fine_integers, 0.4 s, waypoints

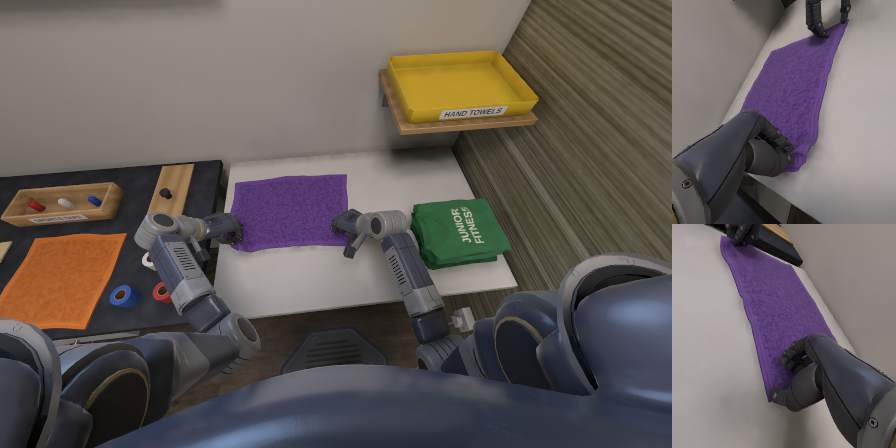R 445 -70 817, 2 1 -100, 76 65 2, 37, tips 15 22 124, 21 74 125, 5 74 126, -12 73 122, -28 76 109. L 464 267 830, 2 -2 -100, -68 74 -2, 1, tips 15 -37 125, 21 -52 126, 3 -53 126, -13 -47 121, -27 -49 110. Base. Head -6 60. Camera 99 -6 1511, 50 -5 -87, -11 -99 0
44498,-7003,81720,13122,28382,295,3714,1494,2180,12441,2085,7416,12546,470,7373,12579,-1220,7350,12152,-2774,7553,10939,46395,26731,82988,-11395,29180,-331,125,1528,-3657,12495,2107,-5227,12622,340,-5336,12635,-1261,-4727,12135,-2716,-4899,10956,0,0,0,-1060,10477

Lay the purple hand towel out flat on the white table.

42150,-7526,81454,13036,28520,241,4105,1580,1839,12446,2184,7416,12446,354,7304,12561,-1216,7359,12148,-2767,7575,10938,43907,26344,82906,-11387,29199,-325,0,2184,-8432,9596,1824,-2427,11121,512,-3775,11804,-1258,-4802,12123,-2707,-4896,10956,-5,11,5,-1060,10477
